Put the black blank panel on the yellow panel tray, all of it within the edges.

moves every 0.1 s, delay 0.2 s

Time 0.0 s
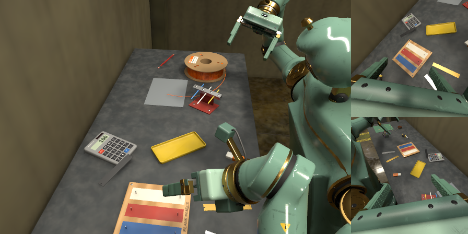C538 R552594449452563439414478545110e599620514 L505613336448572546585539535110e535623258

hold
R501497500 L501497500e503495498
R502491500e505491500 L502491500e508485494
R503484499500500501500e509483500 L503484499500500501500e512476493
R503479499e512476500 L503478499e512472494
R502474500e515470500 L502473500e510470496
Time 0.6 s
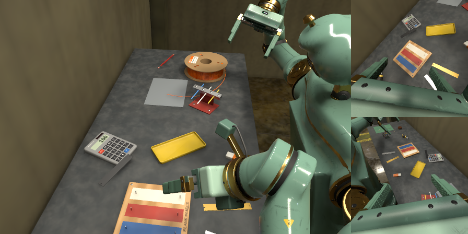C538 R553590449452563439414478545110e601616514 L505609336448572546585539535110e537617256

R501474500e514470500 L501474500e509472498
R501478500e510476499 L501479500e509477498
R500479500e509476499 L500480500e508478499
R499477500e510474499 L500477500e507476499
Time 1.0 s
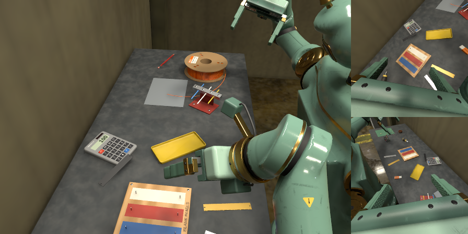C538 R553579449452563439414478545110e607603513 L506598336448572546585539535110e541604255

R500478500e510475499 L500478500e507477499
R500480500e510476499 L500480500e507478499
R500482500e508478499 L500482500e507480499
R500481500e508477499 L500481500e506480500
